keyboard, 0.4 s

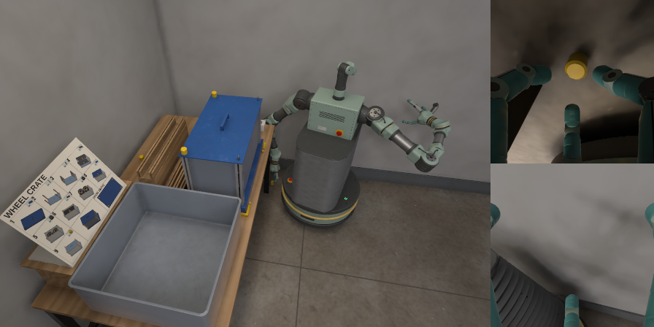R 1020 1123 1676, -31 13 94, 51 86 4, 142, tips 0 -82 146, 71 41 146, -71 41 146. L 176 1827 1792, -9 99 -15, 53 17 83, 47, tips 0 32 146, 28 -16 147, -27 -16 146. Base. Camera 1892, -2 68 73, 100 3 0

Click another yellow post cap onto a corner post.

L> a1 f33 s1
